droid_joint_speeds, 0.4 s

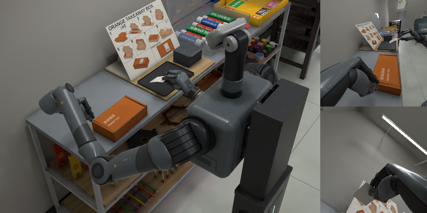R joints -23 40 -16 128 77 34 -53, 522 -270 943, 96 2 -26, 26 1 96, 0, tips 17 40 123, 24 53 124, 6 52 125, -13 46 121. L joints 43 30 -15 80 81 -89 -16, 614 123 937, -36 -28 -89, -58 82 -2, 0, tips 15 -38 124, 24 -49 124, 6 -50 124, -13 -51 121. Torso joints 637. Base. Camera -379 865 2002, 49 -59 -65, -78 -62 -2

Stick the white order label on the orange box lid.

[0.25, -0.47, -0.32, -0.05, 0.20, -0.10, -0.71, 1.00, 0.000, 0.000, 0.000, 0.000, 0.000, 0.000, 0.000, 0.000, 0.000, 0.000, 0.000, 0.000, 0.06, -0.04, -0.27, 0.29, -0.26, 0.12, -0.50, 1.00, 0.000, 0.000, 0.000, 0.000, 0.000, 0.000, 0.000, 0.000, 0.000, 0.000, 0.000, 0.000, 0.002, 0.000, 0.000, 0.000]
